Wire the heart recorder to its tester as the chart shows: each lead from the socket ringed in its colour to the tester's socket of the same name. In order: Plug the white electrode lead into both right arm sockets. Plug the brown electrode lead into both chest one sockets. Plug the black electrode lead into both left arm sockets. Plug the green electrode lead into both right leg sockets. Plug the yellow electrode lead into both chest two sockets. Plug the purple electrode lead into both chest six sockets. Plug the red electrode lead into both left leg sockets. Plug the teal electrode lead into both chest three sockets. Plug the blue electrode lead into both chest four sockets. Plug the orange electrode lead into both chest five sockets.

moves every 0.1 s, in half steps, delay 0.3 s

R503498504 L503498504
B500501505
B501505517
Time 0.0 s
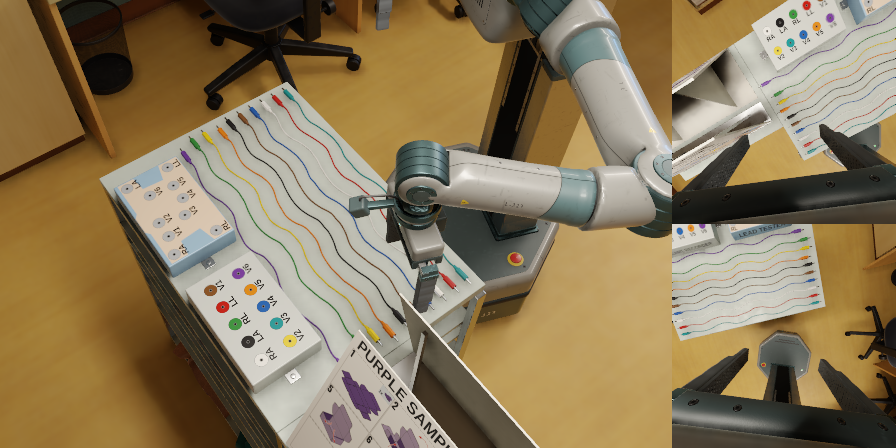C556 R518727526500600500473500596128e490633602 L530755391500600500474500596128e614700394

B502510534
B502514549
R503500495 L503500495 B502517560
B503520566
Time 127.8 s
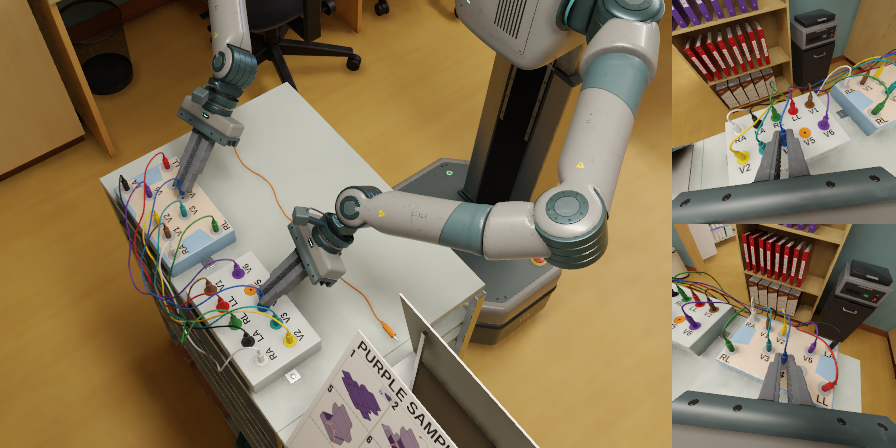C556 R422791461457571445421500561011e448717579 L468791398435571473462500593011e588715389

hold
hold
R502516502 L502516502
R502528502 L502528502
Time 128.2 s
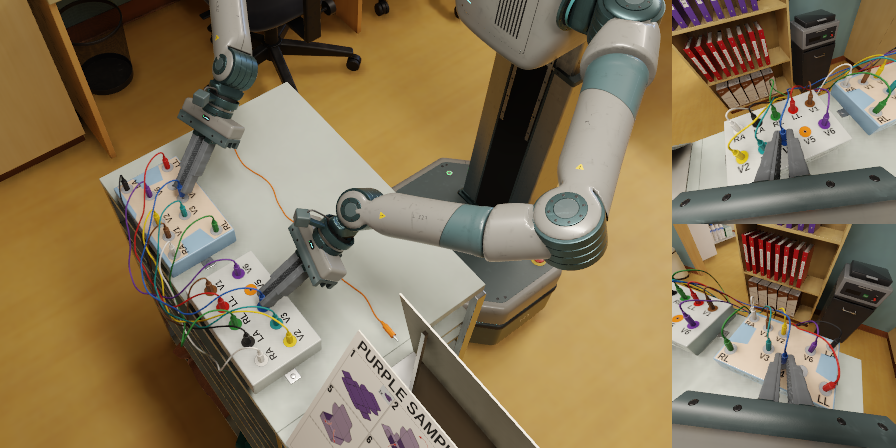C556 R422792460456570444421500561011e448718579 L468792398434570473462500593011e588716389

R502536502 L502536502
R502538502 L502538502
R502536502
L500530502
L502528502
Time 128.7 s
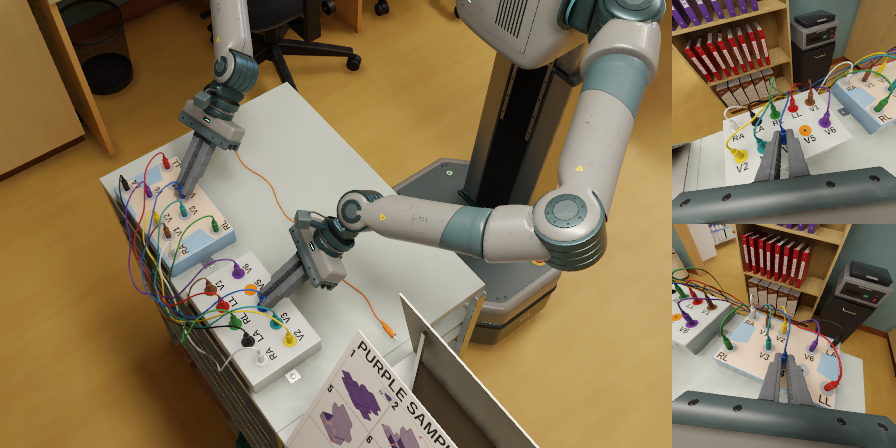C556 R422793460456570444421500562011e448720579 L468793398433569472462501593011e588718389

L502526502
R502516502 L502518502
R502506502 L502508502
R502500502 L502502502e490484502
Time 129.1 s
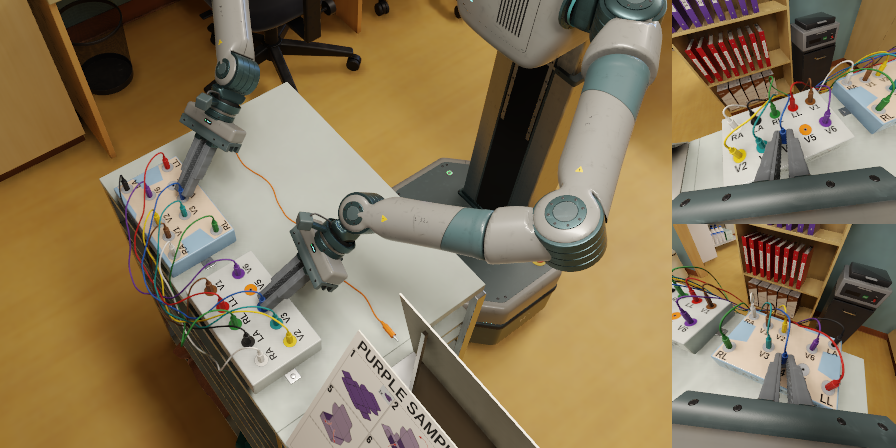C556 R422794460455569443421500562010e449721579 L468795398433568472462501593011e588720390

R502496502 L502498502
L502496502
R503496504500500500500
hold
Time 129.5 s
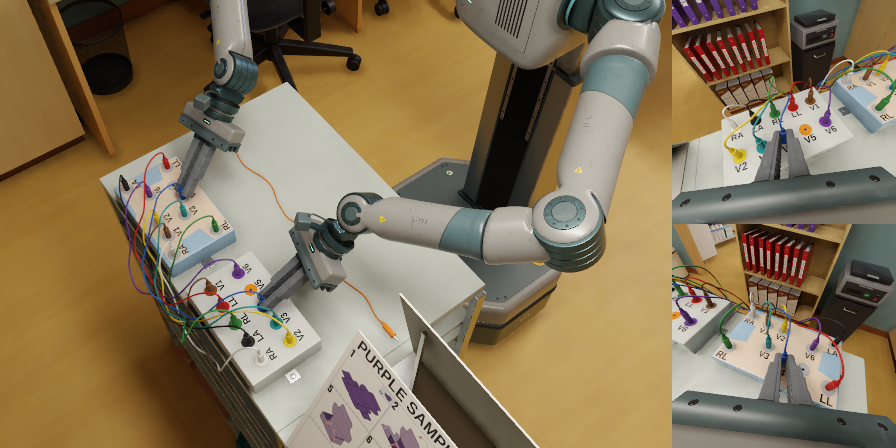C556 R422794460456570444421500561010e449720579 L468795398434570473462500593011e588719389

hold
hold
hold
hold
L503496504
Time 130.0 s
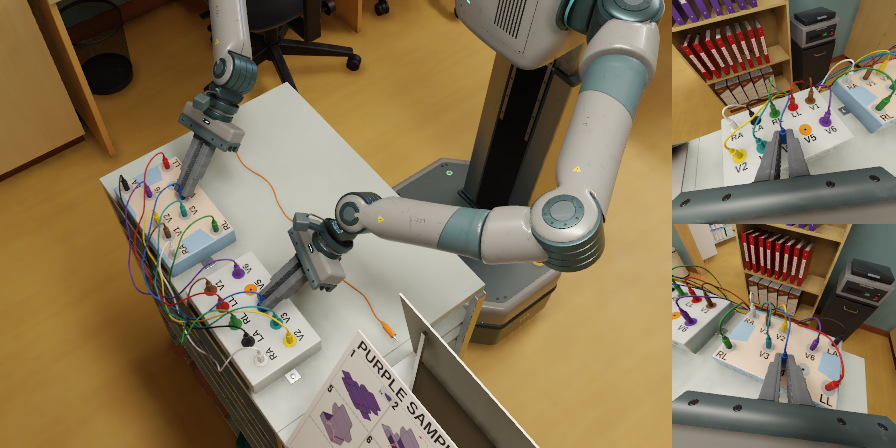C556 R422794460457571444421500561010e448720579 L468795398434571473462500593011e588717389

hold
hold
R502496502500500500512 L503496504500500500511
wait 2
R502498502
R508486509502498500500 L511486504500502498500
R521464525506496501500e496466509 L529464511499504494500
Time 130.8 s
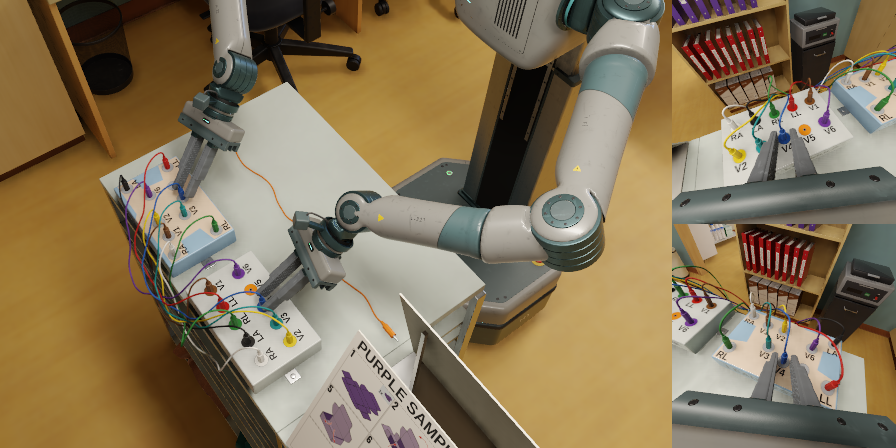C556 R422794461457571444421500561022e448720580 L468794398434571473462500593022e588717389

R534438542514492499500e493438520 L550438519495508487500
R546418559522488500500e493412528 L570418527494514479500
R548418562531482500500 L575418529492518471500
R545434557536478499500 L570434526491522465500
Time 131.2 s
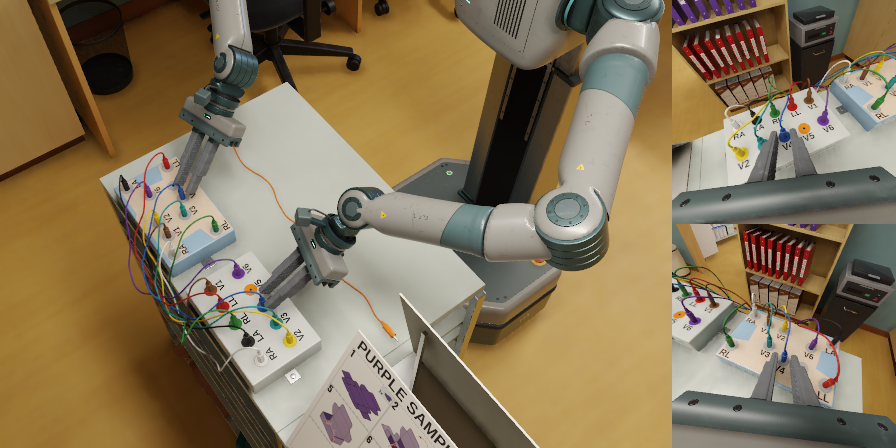C556 R424791463457572445420499560022e448718581 L470791399435572474464501593022e589715389

R537452546540476499500 L557452520490524459500
R531466535542476498500 L548466515490526457500e478422514
R528476529544474498500 L539474515490526457500e465428521
R526480528544474498500 L539480513488526457500e463442521
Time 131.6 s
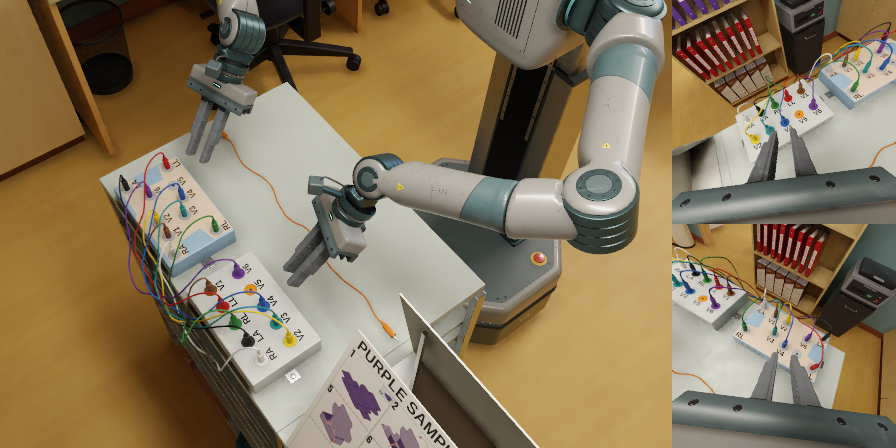C556 R431778472462580454414489551022e447703585 L482778403445580476475511596022e594701387

R525484526544474498500 L535482512488526459500e458454524
R523484526543476500500 L536486509488526459500
R523490524543476500500 L534488508490524459500
R521494527543476500500 L536494506490524457500
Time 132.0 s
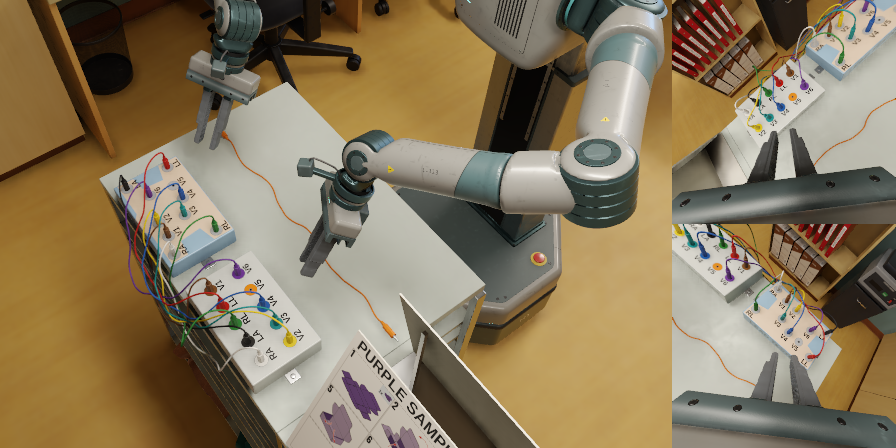C556 R436774477469590470408479533022e448691580 L489774405463590477494522597022e590688389

R519496527543474500500 L536496506488524457500
R516500530543476500500 L537502503488526459500
R516504532541476500500 L539504503488526459500
R515508534541476500500 L541508500488526459500
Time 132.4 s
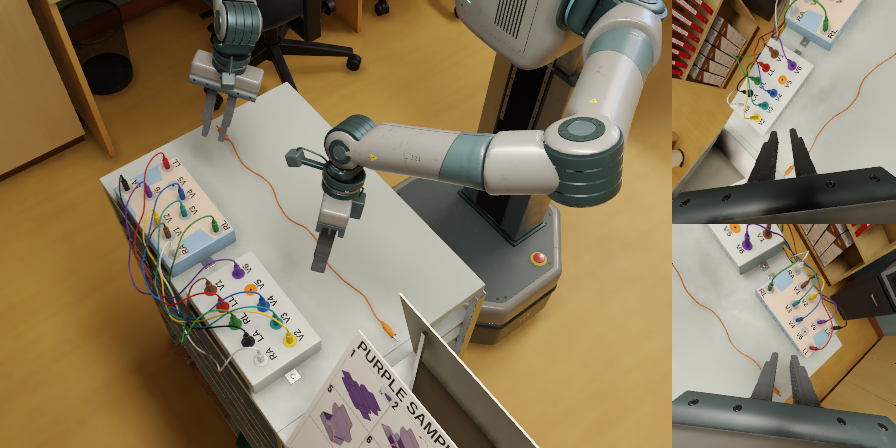C556 R439773481472595489404473513022e450685572 L494773406482595476515527595022e584682393

R515512534540474499500e515494440 L542512498488524459500
R513518536542474498500 L542516496488524459500
R511522537543476500500 L544522494488524459500
R509526539543476500500 L545526492488526459500e449510530
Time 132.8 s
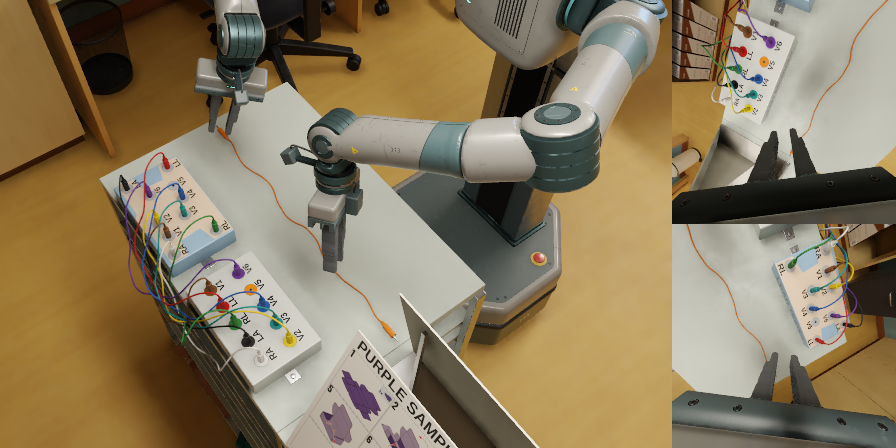C556 R442774487472596509404473492022e452682563 L501774406501596470536527589022e576680397

R507528539541476500500 L545528492488526459500e454514527
R506532542541474500500 L545532490488526459500e452522527
R504536544541474500500 L546536487488524459500e454530525
R503542546543474500500 L548542483488524459500
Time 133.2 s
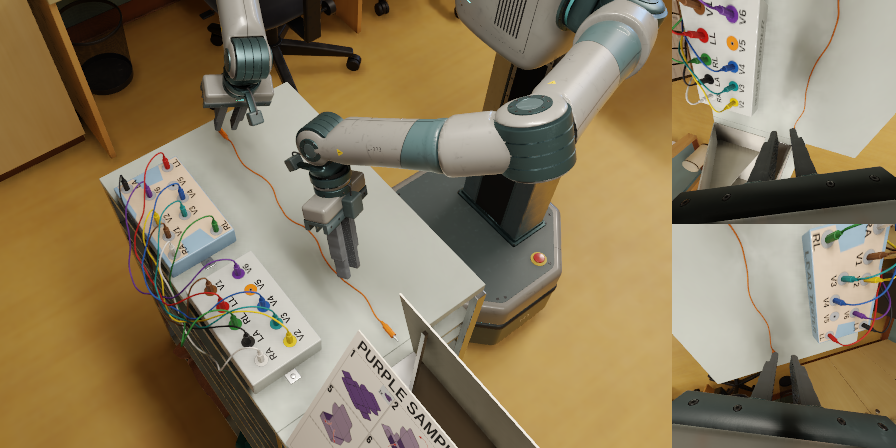C556 R443778493470591528407479471022e455682553 L508778405518591463555522581022e569680401

R493552550541476500500 L549552477489524461500e464556515
R484568554541478500500 L550570464489524461500e474582505
R476576555535480500500 L547576459490522467500e480586502
R472572548527484501500 L541572458493518473500
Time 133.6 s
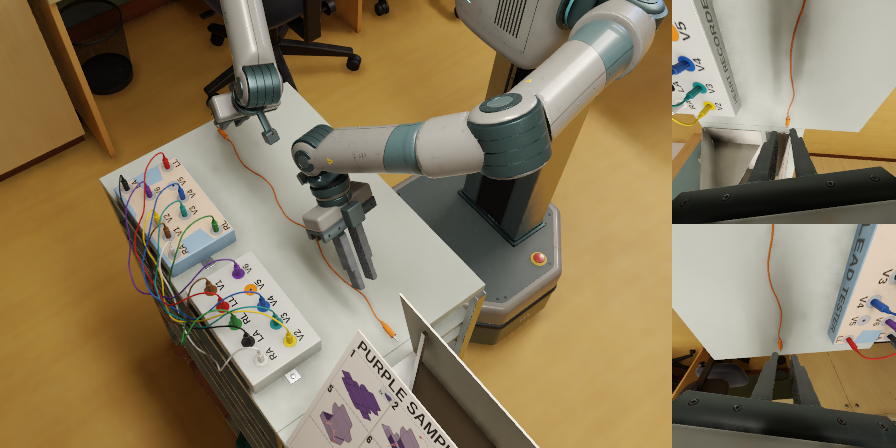C556 R443785500465582545413488453022e457686545 L516785402533582453570512570022e562684406

R476552535516488501500 L529552468495512483500
R488528521
L507508497
hold
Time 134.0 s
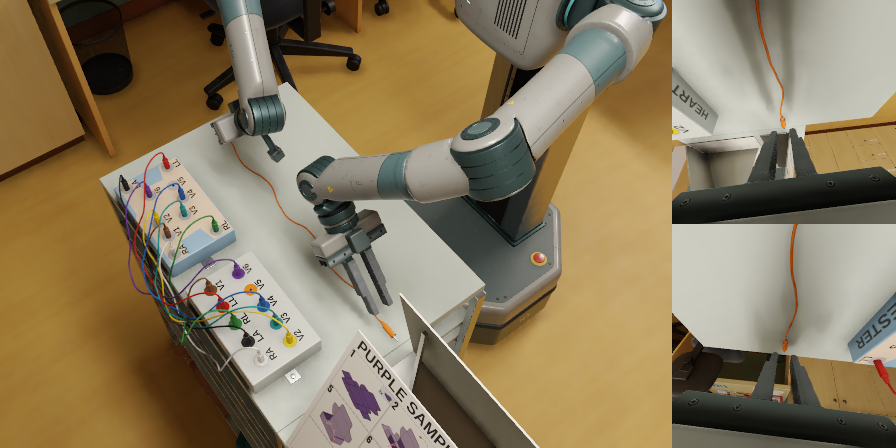C556 R439797509459572556418499442022e458696539 L523798395541572444580501560022e558696406

hold
hold
hold
hold
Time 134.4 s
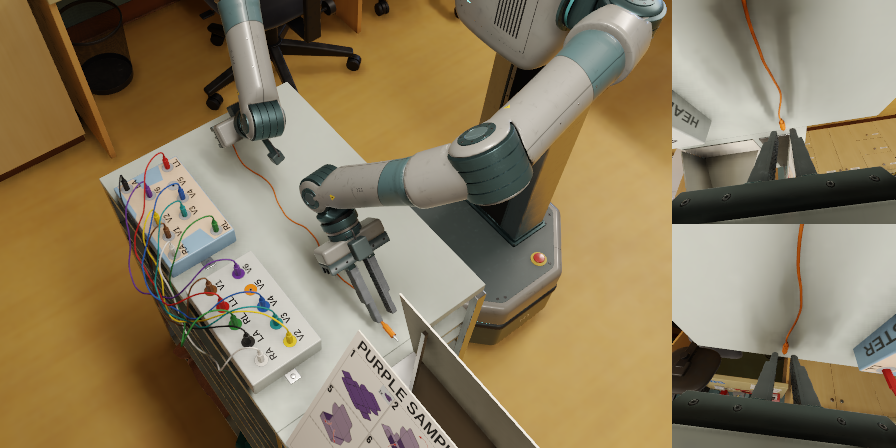C556 R438800510458571556420500441022e458699539 L524800394542571443581500559022e558699406

L500500500
R502498502
hold
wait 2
R496510509e497524505 L507508493e508524490
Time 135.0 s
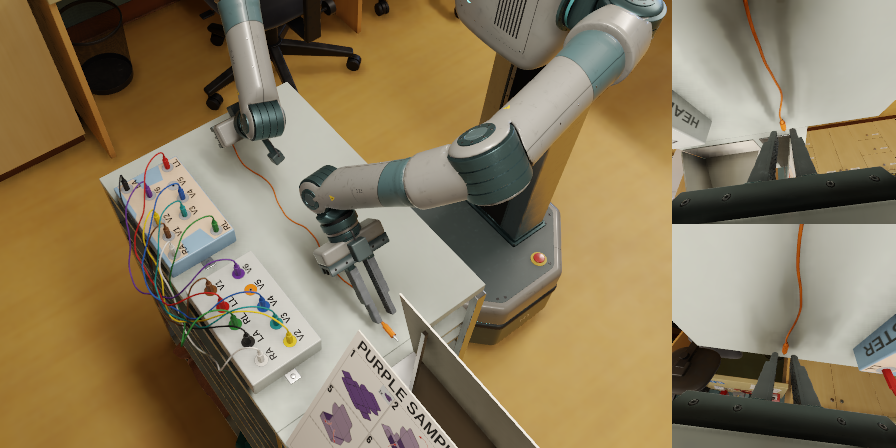C556 R438800510458571556420500441022e458699539 L524800393542571443581500559022e558700406

R489522516502500500500e491540516 L514518485500498500500e517540485
R488532521e491548516 L517528481e517542483
R489534516e496532511 L513528483e511536492
R494528509e500528500 L508526490e500526500
R499522506 L506520497498500502500e496520503
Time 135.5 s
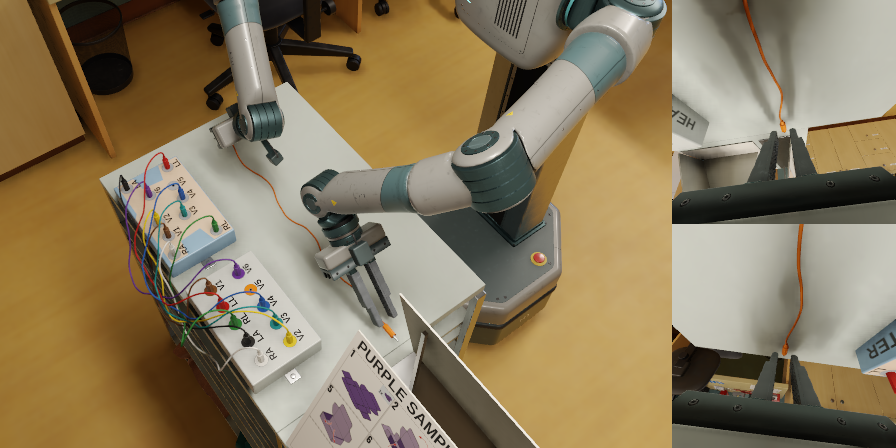C556 R437802512458571557420500441022e457701540 L525802392542571443580500560022e559702405

L502512500e496516503
L502506502e496510503
R502504502
R500504502500500500478 L500500502500500500478
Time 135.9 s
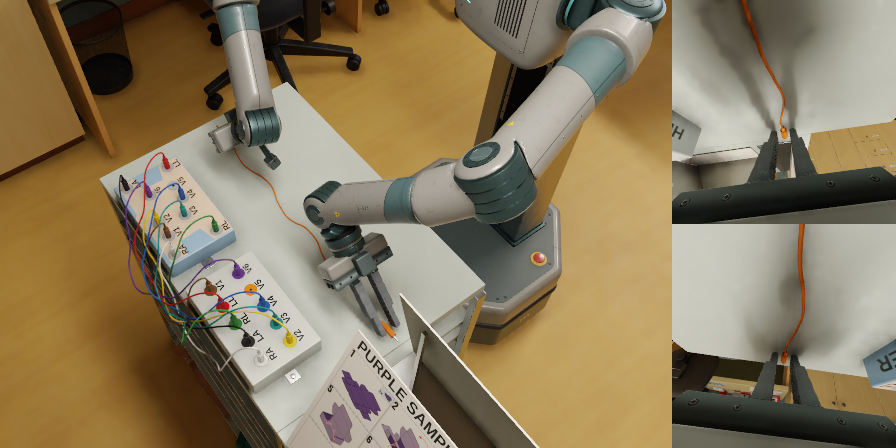C556 R436807513458571557419501441022e456706542 L526807390542571443580500560022e561707404

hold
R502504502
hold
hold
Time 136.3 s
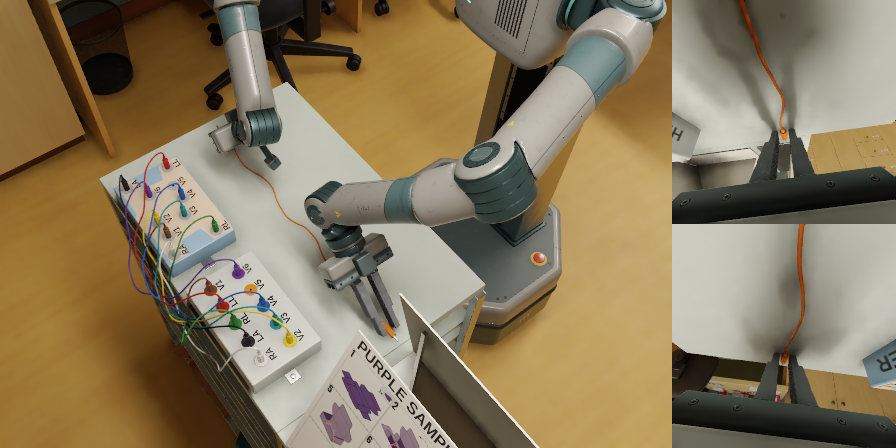C556 R436807513458571557420500441011e457707542 L527807390542571443580500560011e561707404

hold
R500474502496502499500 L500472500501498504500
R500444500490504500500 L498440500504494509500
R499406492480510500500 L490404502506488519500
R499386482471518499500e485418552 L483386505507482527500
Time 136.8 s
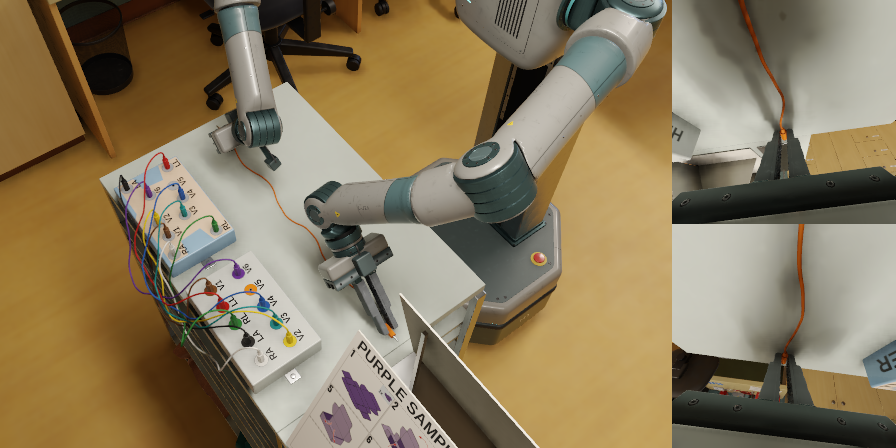C556 R436807513458570557419500441010e457707541 L526807390542570443580500560011e561707404

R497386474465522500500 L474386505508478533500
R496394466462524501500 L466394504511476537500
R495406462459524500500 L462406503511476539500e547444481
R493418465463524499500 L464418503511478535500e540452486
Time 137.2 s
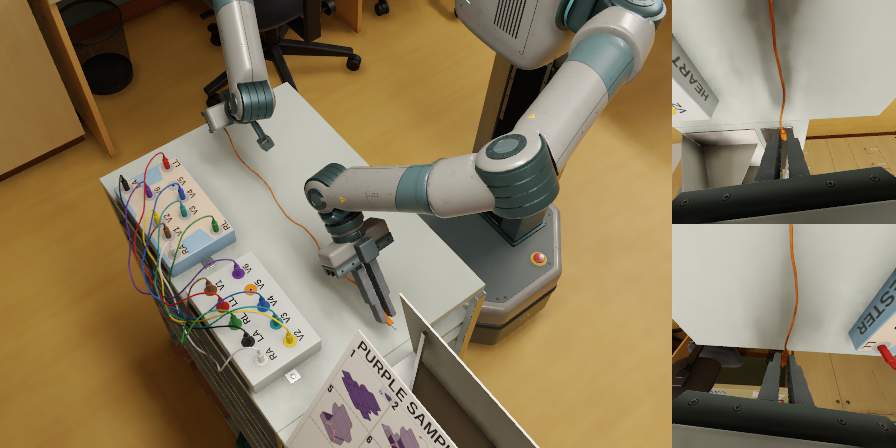C556 R435792511462577551416493447012e454697548 L524792390537577448575508566011e567698400

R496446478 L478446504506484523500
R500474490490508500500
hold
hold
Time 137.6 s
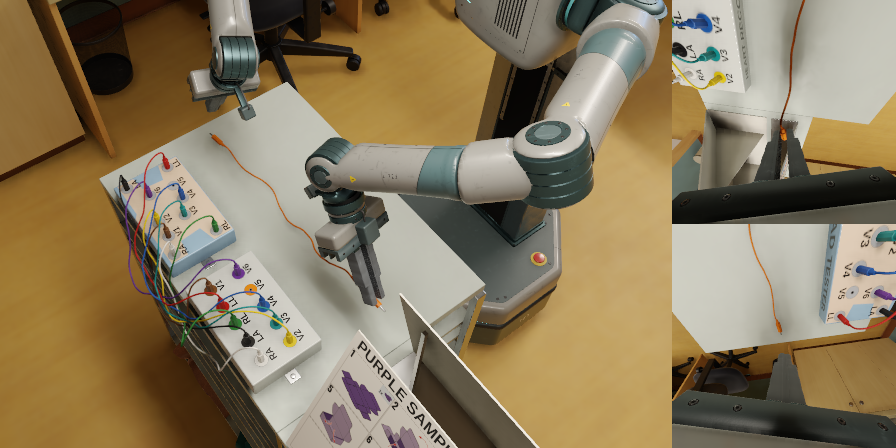C556 R434777505468587537409483462000e453686558 L518776391526587458562518576011e576687396

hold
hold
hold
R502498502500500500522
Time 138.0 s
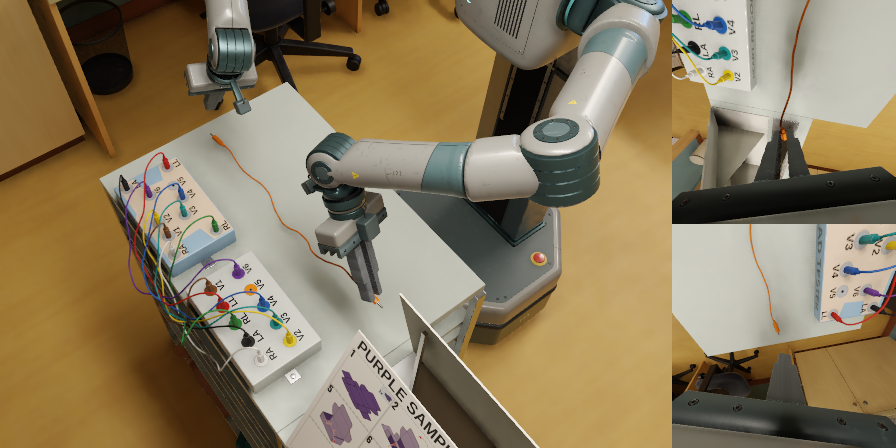C556 R434775504468588535409482464000e453684560 L517775391525588459560519578011e577685395

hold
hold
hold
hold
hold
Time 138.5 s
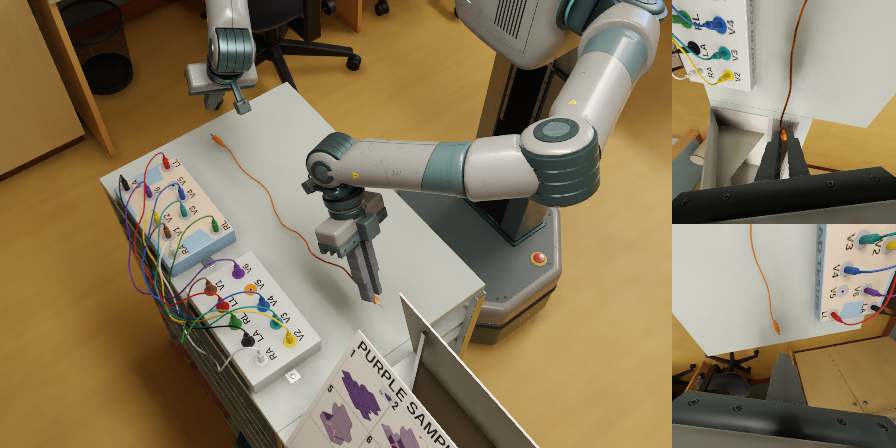C556 R434775504469588535409482464000e453684560 L517774391525588459560519578011e577685395

R502498502502498500500
R503506504510490500500
R505516505521480502500
R507526505527474503500
R509534504531470502500
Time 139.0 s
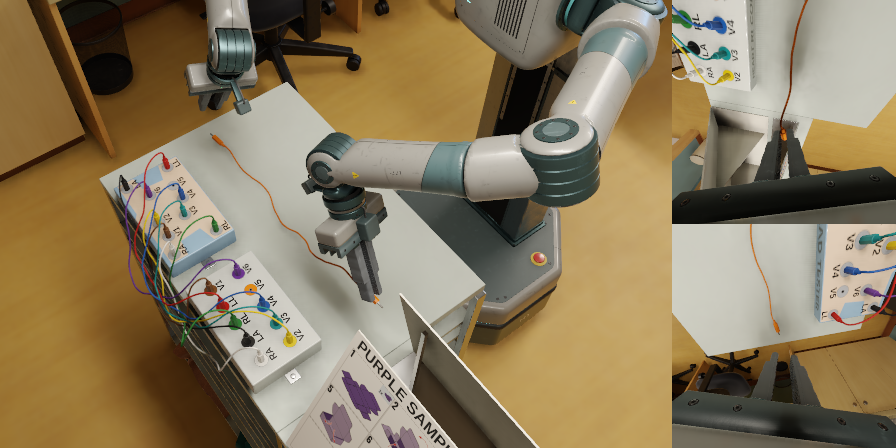C556 R434775504468588536409482464022e453684560 L517775391525588459560519578011e577685395

R509544504531470502500
R509556504531470502500
R509572504529472503500
R507584505525476501500e519560437
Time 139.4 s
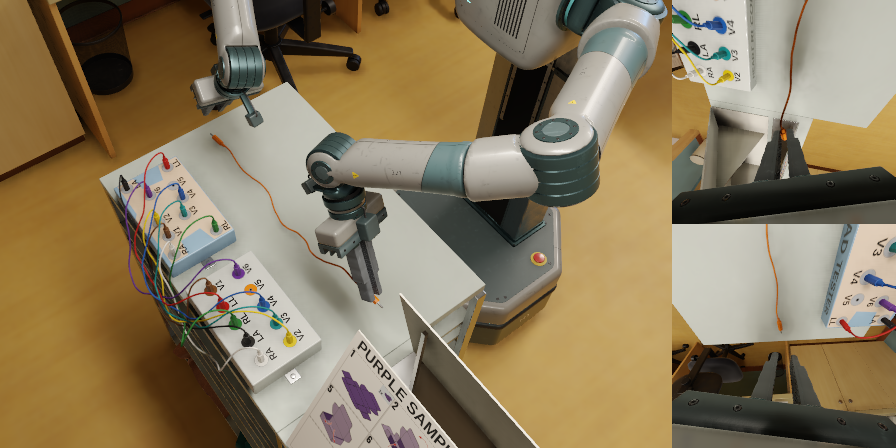C556 R435779504463582543415487450022e454687553 L517775391525588459560519577011e577685395

R505582505518482501500e515558452
R505568503510488500500
R504542501504494501500
hold
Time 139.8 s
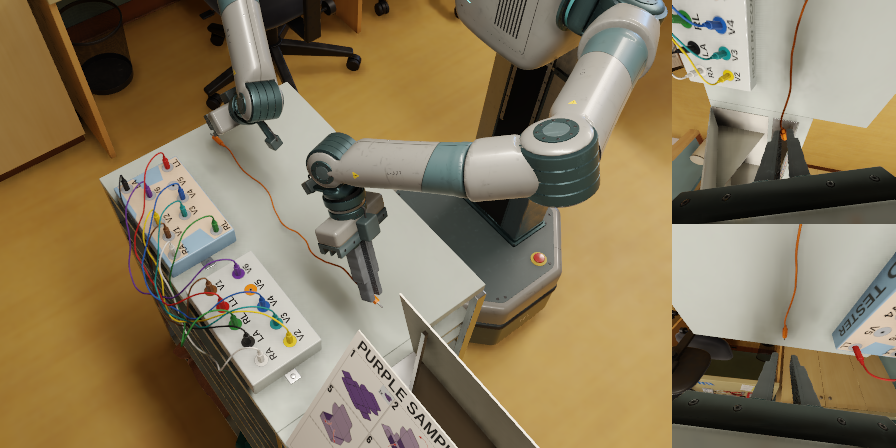C556 R436791505454574550424497435022e456695543 L517775391525588459560519577011e577685395

hold
hold
R500498502
hold
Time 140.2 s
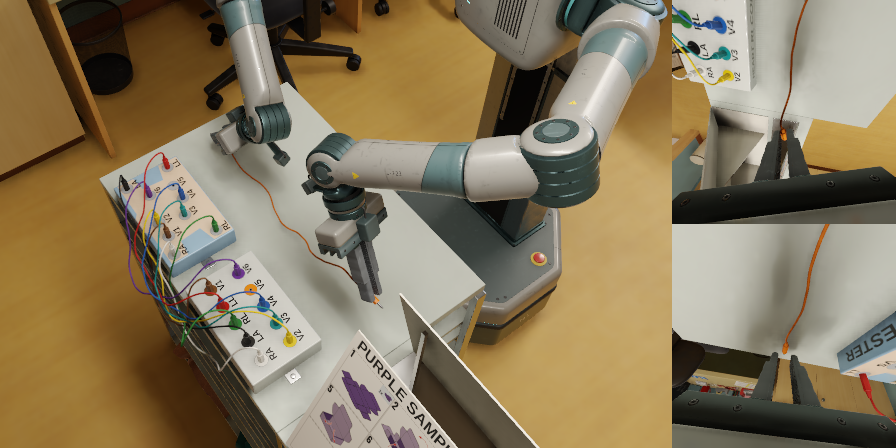C556 R436800505451571551428500431022e458701539 L517775391525588459560519577011e577685395

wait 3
R500498502
hold
hold
R494510509
R487522517
R483530519
R487532517500498500500
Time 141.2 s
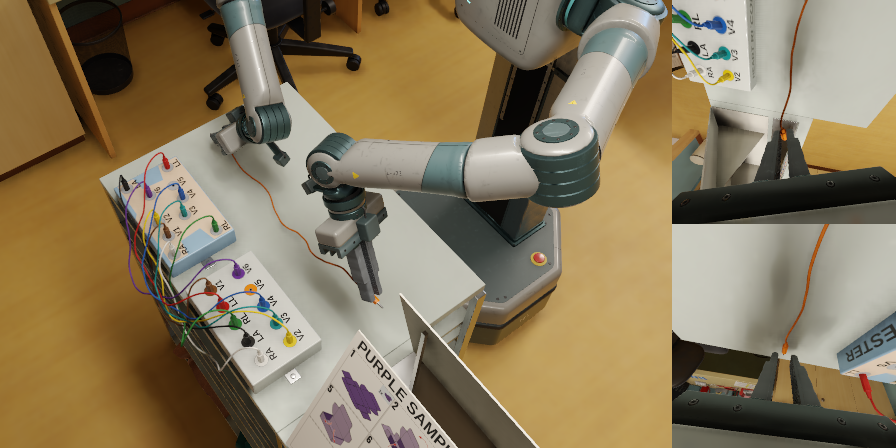C556 R436800505451571551428500431022e458701539 L517775391525588459560519578011e577685395

R494528511
R497522507e498530502 Le494506501
R500512502e499524504
hold
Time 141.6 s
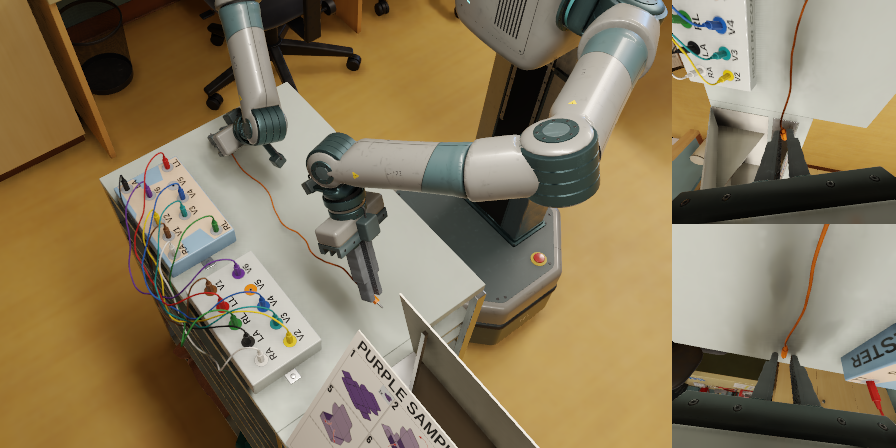C556 R434804507451571551428500431022e457704540 L517775391525588459560519577011e577685395

hold
R500502502500500500478
hold
hold
